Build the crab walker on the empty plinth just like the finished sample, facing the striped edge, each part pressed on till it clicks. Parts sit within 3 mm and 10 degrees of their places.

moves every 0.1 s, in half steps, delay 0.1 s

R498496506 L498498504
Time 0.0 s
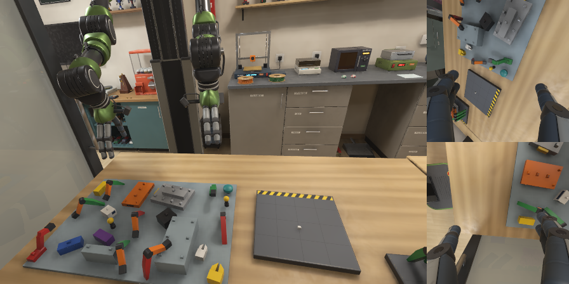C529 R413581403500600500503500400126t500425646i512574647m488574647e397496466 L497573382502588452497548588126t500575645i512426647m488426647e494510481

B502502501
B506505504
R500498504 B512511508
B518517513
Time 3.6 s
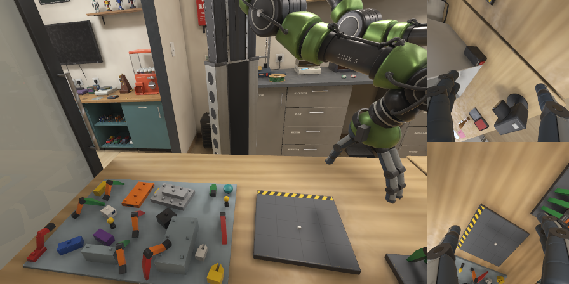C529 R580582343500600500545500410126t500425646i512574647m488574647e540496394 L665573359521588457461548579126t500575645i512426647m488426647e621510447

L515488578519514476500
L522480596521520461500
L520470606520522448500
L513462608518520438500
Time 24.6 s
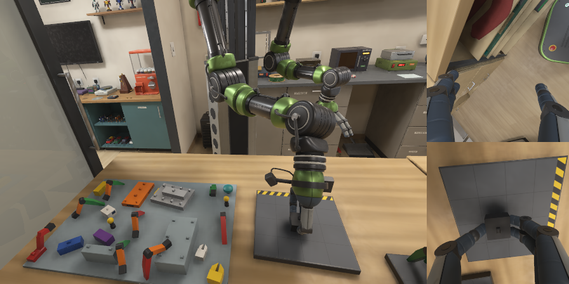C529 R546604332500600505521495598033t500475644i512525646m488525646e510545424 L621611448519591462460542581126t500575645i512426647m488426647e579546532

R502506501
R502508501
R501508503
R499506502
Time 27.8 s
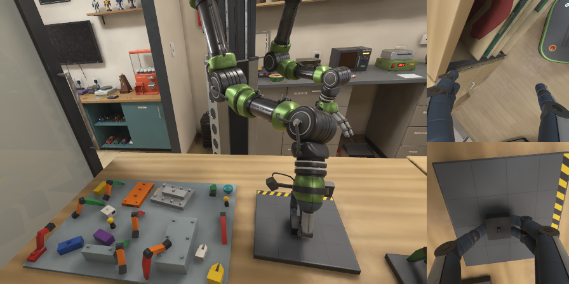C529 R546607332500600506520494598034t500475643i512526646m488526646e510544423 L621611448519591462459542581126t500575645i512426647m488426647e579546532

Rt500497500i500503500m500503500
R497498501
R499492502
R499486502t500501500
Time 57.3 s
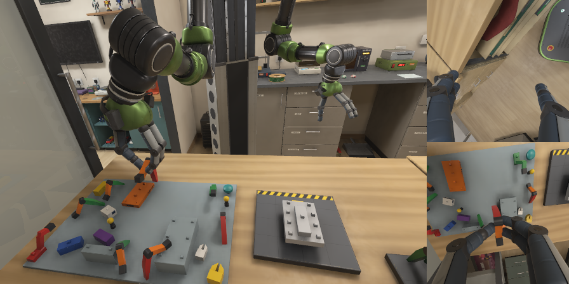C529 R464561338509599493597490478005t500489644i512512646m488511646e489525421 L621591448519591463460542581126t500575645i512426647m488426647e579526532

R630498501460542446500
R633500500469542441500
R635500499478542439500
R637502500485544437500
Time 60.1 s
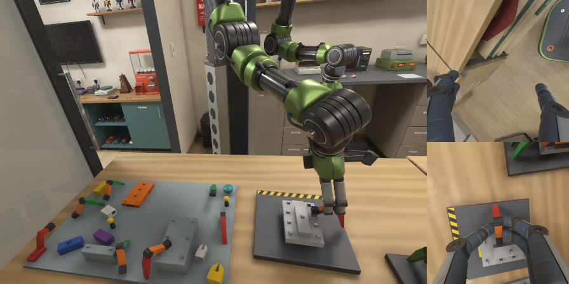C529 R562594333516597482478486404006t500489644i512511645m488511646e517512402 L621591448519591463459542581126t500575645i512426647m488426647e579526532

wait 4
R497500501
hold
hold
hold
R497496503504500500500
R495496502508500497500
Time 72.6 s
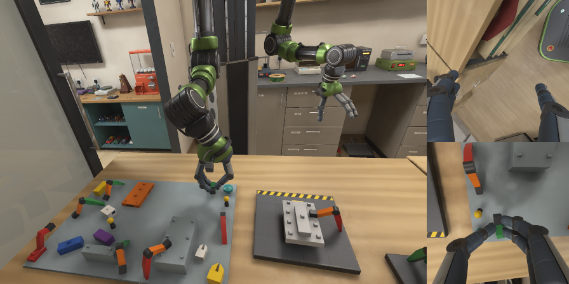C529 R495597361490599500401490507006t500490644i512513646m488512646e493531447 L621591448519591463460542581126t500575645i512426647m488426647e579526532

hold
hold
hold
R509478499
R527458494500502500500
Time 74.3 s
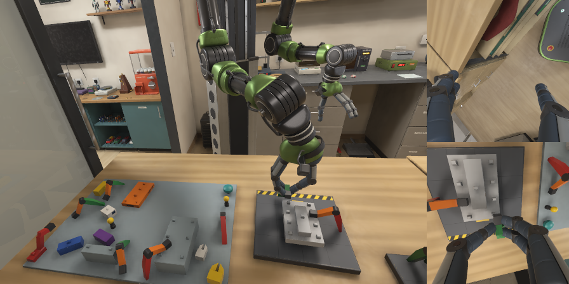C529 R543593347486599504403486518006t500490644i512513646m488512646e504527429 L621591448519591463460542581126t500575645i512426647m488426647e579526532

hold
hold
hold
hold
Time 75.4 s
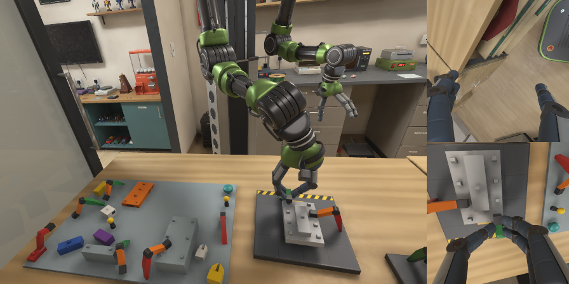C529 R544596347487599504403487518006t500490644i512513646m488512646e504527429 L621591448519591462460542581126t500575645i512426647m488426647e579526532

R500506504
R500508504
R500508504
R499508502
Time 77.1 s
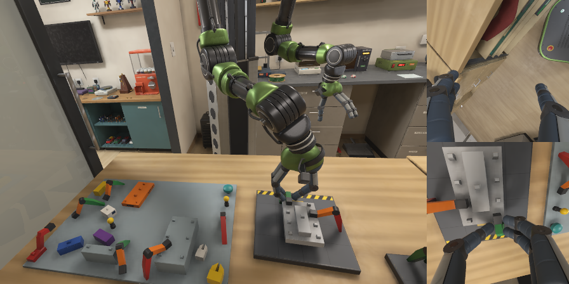C529 R544597347487599505403487518015t500485644i512517647m488516647e504527429 L621591448519591462460542581126t500575645i512426647m488426647e579526532

R497476492512502498500t500502501i500495500m500495500
R497482492512502498500m500495500
R497488492510502498500t500504500i500495500m500495500
R498496495t500505500i500495500m500495500
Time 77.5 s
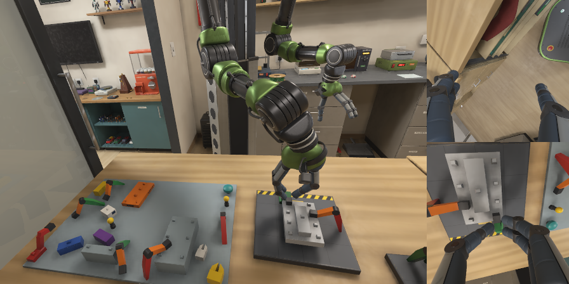C529 R543594346489599510403487519011t500486645i512514647m488513647e505526425 L621591448519591462460542581126t500575645i512426647m488426647e579526532

R498504499t500508497i500493498m500493498
R499508502t500502500i500497500m500498500
R499514502t500508496i500493497m500493497
R499518502t500497501i500501500m500501500
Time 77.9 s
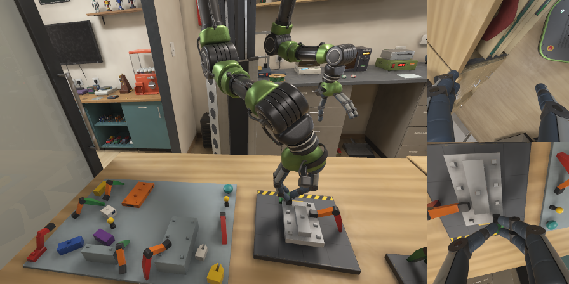C529 R543595345489599512403487519000t500491644i512509646m488508646e505525423 L621591448519591462460542581126t500575645i512426647m488426647e579526532

R499522502t500498502i500501501m500501501
R498526504t500497502i500501501m500502501
R497534503t500499500i500499500m500500501
R497534503t500503498i500495498m500496498
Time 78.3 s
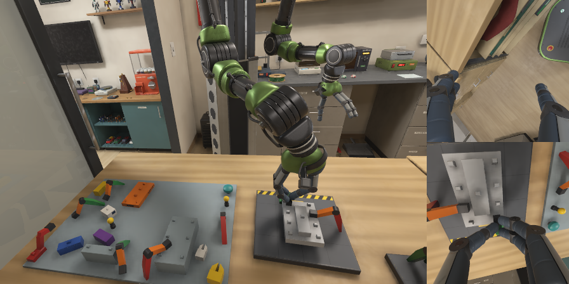C529 R543596345489599512403487519000t500493644i512509646m488508645e505525422 L621591449519591462460542581126t500575645i512426647m488426647e579526532

R497534503t500506497i500493497m500494498
R497534503t500508496i500491497m500492497
Rt500515493i500486495m500486495
Rt500519489i500482492m500482493
Rt500521488i500480491m500481492
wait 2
R497518503
R497504501t500519489i500482492m500482493
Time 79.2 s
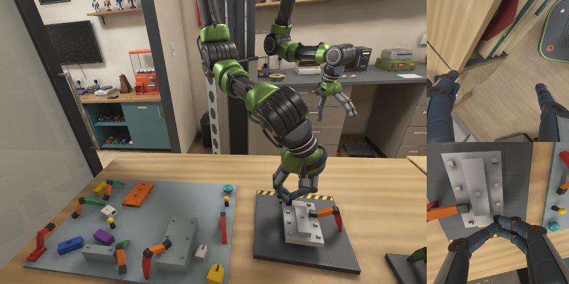C529 R543596345489599512403487519000t500493643i512509645m488509644e505525422 L621591449519591462460542581126t500575645i512426647m488426647e579526532

R499490502t500515492i500485494m500486495
R493476501t500513493i500487495m500488495
R459458504498506499500t500508496i500492497m500493497
R418440509496514498500t500497500i500503500m500503500
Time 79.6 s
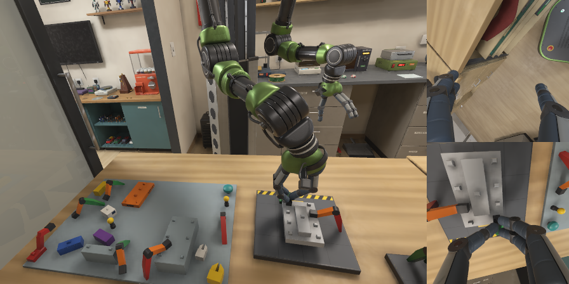C529 R543596345489599513403487519000t500492643i512508645m488507645e505525423 L621591448519591463459542581126t500575645i512426647m488426647e579526532

R372444515496520500500t500486504i500514503m500513503
R344466520496526500500t500485504i500514503m500514503
R329482518495528502500
R324492516495528502500
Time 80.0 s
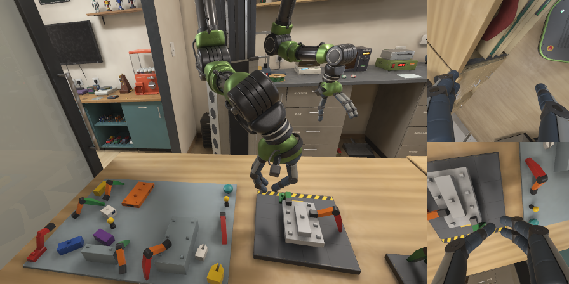C529 R528588347491599511405488528013t500485645i512514646m488514646e499528430 L621591448519591462460542581126t500575645i512426647m488426647e579526532

R324496516495528502500
R321498517497528503500
R320498519496530505500
R321500522496530505500
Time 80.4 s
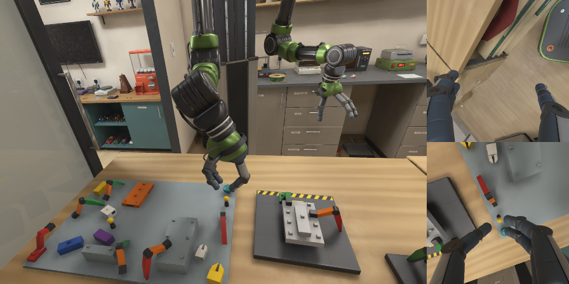C529 R500587349492599510410489543021t500481645i512518647m488518647e493530437 L621591448519591463460542581126t500575645i512426647m488426647e579526532

R322500520494530504500
R321500517494528504500
R321500517496528505500
R321498517496528505500
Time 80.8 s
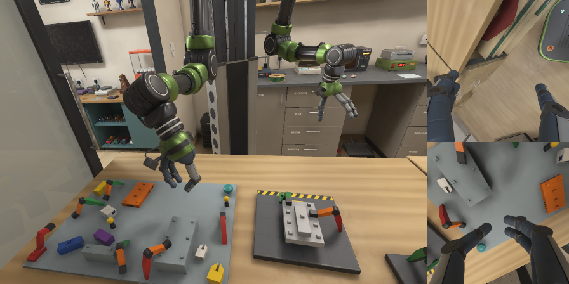C529 R472587352493599509418489557021t500481645i512518647m488519647e489530439 L621591448519591462460542581126t500575645i512426647m488426647e579526532

R320500519496530505500
R321498517496530505500
R320500519495530507500
R320500519495528507500
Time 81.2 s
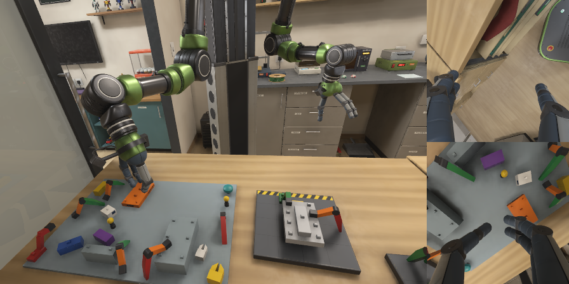C529 R444587354493599507429489569021t500481645i512518647m488519647e482528435 L621591448519591462460542581126t500575645i512426647m488426647e579526532

R320502519495528507500
R327504518496528505500
R354512516498524506500
R388520513498520504500
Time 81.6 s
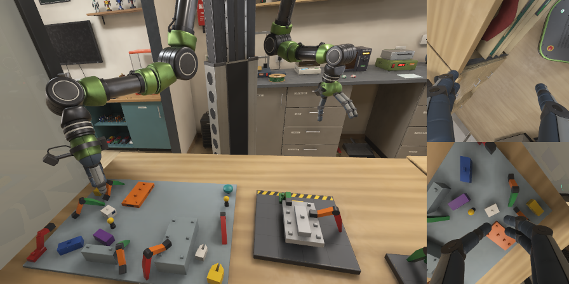C529 R416588356491599506440490580021t500481645i512518647m488519647e470525429 L621591448519591462460542581126t500575645i512426647m488426647e579526532

R433528510
R467528506
R490524504
R498516504
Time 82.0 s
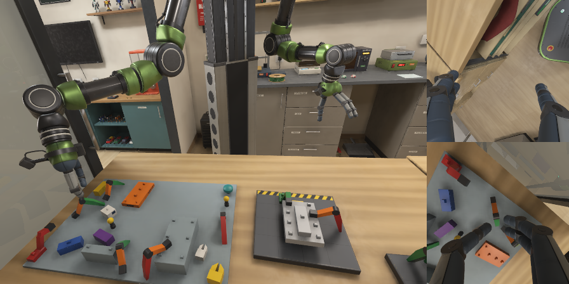C529 R402592358491599507447490584021t500481645i512518647m488519647e462521426 L621591448519591462460542581126t500575645i512426647m488426647e579526532

R499508502
hold
hold
hold
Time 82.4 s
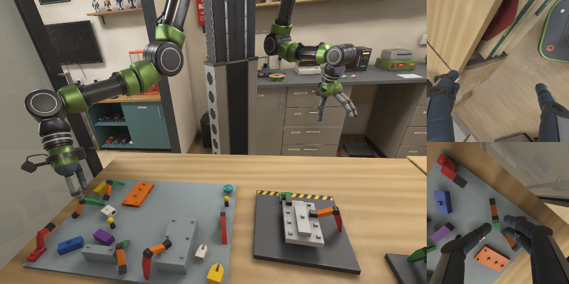C529 R401594358490599507448489585021t500481645i512518647m488519647e461520426 L621591448519591463460542581126t500575645i512426647m488426647e579526532

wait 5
R504498502
hold
hold
hold
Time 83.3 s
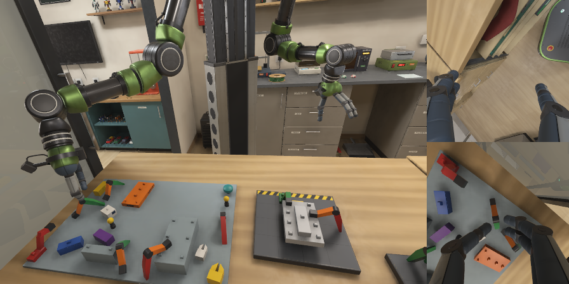C529 R402594358490599506448489585021t500481645i512518647m488519647e461520426 L621591448519591463460542581126t500575645i512426647m488426647e579526532

hold
R505512504500494500500
R507526505500490500500
R507538503500490500500
R506542502t500504500i500495500m500496500
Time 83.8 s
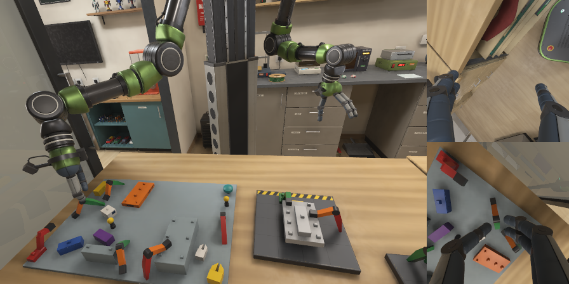C529 R402596358490599506446489583021t500481645i512518647m488519647e461520426 L621591448519591463460542581126t500575645i512426647m488426647e579526532

R504536502t500505500m500495500
R503528503498498499500t500505500i500494500m500495500
R501516503t500505500i500494500m500495500
R501508503t500505500i500494500m500495500
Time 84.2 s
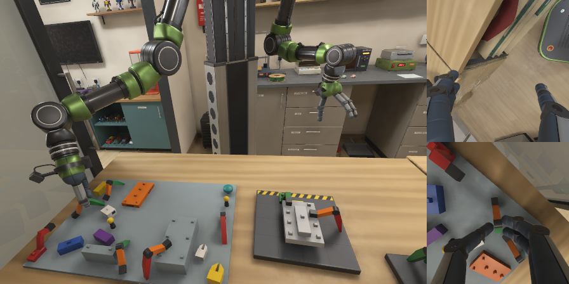C529 R403602358490599506443489582013t500485646i512514647m488515647e460519424 L621591448519591463460542581126t500575645i512426647m488426647e579526532

R501502503500500500500t500500499i500499500m500495500
Rt500507497i500493497m500495498
R501502503t500520490i500483492m500485493
Rt500531481i500474486m500477487
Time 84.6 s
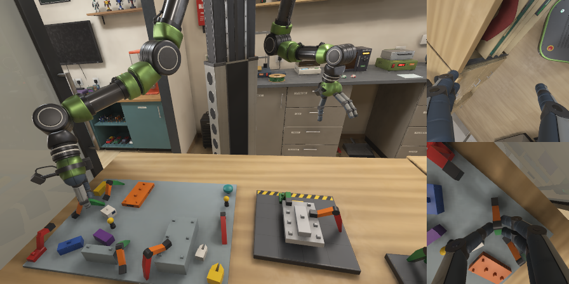C529 R403603358490599506443490582009t500486645i512512647m488512647e459519424 L621591448519591462460542581126t500575645i512426647m488426647e579526532

Rt500533479i500472485m500474486
R501498503m500474486
R501492503t500530481i500472485
R501484503
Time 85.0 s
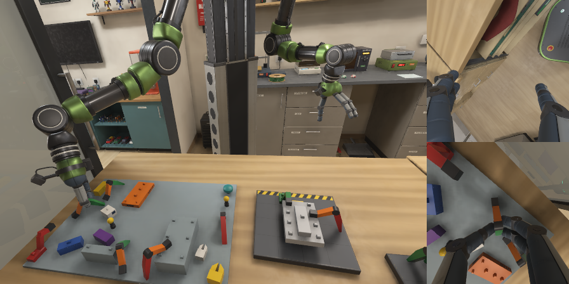C529 R403603358490599506443490582005t500489644i512511647m488511646e459519424 L621591448519591463460542581126t500575645i512426647m488426647e579526532

R501472503
R501464503
R501468503
hold
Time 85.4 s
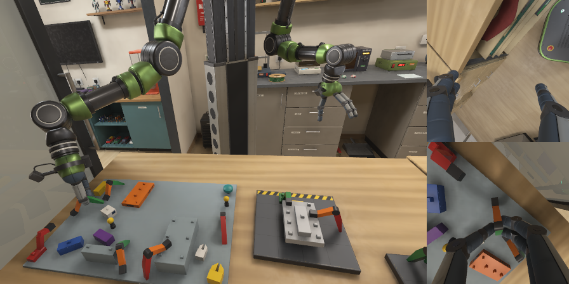C529 R403600358490599506443490582005t500489644i512511647m488511646e460520425 L621591448519591463460542581126t500575645i512426647m488426647e579526532

hold
hold
hold
R504472500500498500500
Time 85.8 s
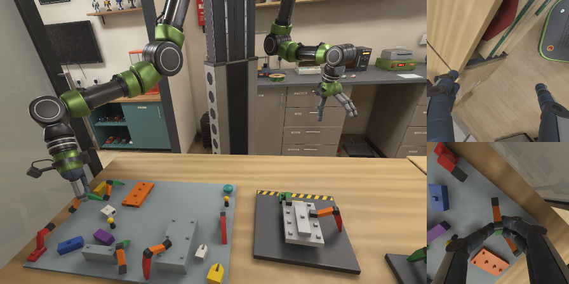C529 R403598358490599506443490582005t500489644i512511647m488511646e461520425 L621591448519591463460542581126t500575645i512426647m488426647e579526532

R513448499499494502500
R545430491497476503500
R581426483495458507500
R613436474492440508500
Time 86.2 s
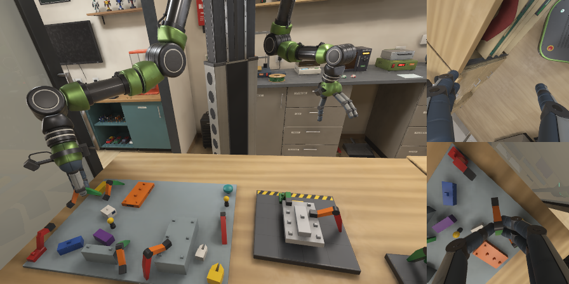C529 R406591357489599504438490578005t500489644i512511647m488511646e463521427 L621591448519591463460542581126t500575645i512426647m488426647e579526532

R630452471491432507500
R637468469489426506500t500530482i500471484m500473485
R640480468489424506500
R640486468487424505500
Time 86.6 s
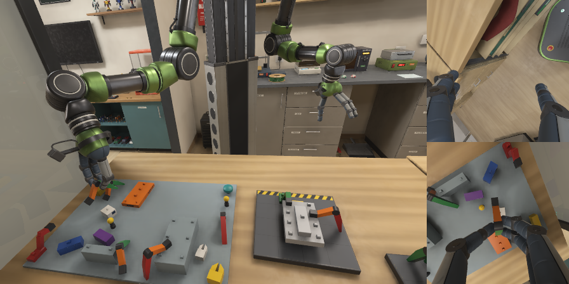C529 R425583352485599494415490551005t500489644i512511647m488511646e473526430 L621591448519591463460542581126t500575645i512426647m488426647e579526532

R641490469486424503500
R641494469487424501500
R641496469487424501500
R640498468486424498500
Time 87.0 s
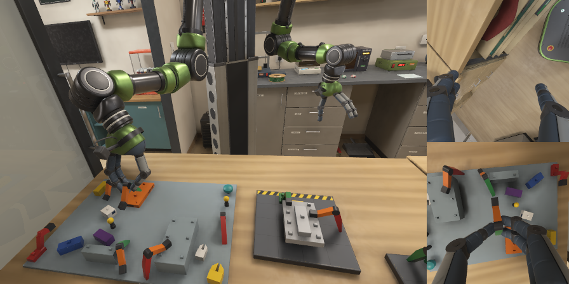C529 R447582346487597481401490513005t500489644i512511647m488511646e480528433 L621591448519591463460542581126t500575645i512426647m488426647e579526532

R638498467486424496500
R638498467484424496500
R638498467484424496500
R638498467483424495500
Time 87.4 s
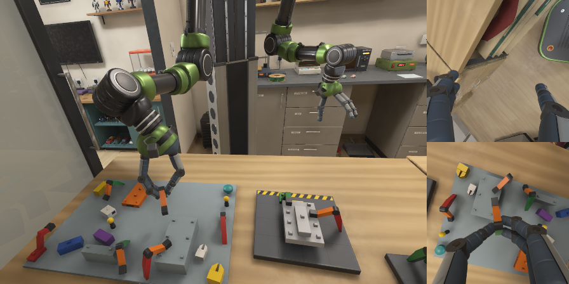C529 R469582340498596471404490473005t500489644i512511647m488511646e485528432 L621591448519591463460542581126t500575645i512426647m488426647e579526532

R638500467481424494500
R635500469480424491500
R635502469480424491500
R633504468482424490500
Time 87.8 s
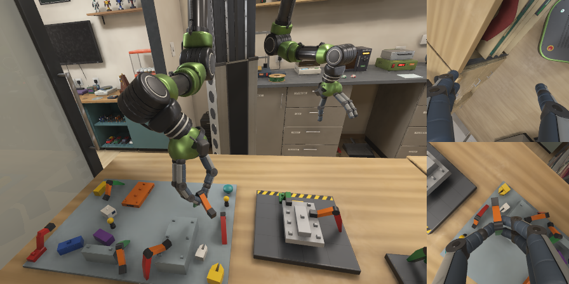C529 R491582334514592464422488438005t500489644i512511647m488511646e488527429 L621591448519591463460542581126t500575645i512426647m488426647e579526532

R636508467487424490500
R637514465492424488500
R632522465496428490500
R608536470504440491500
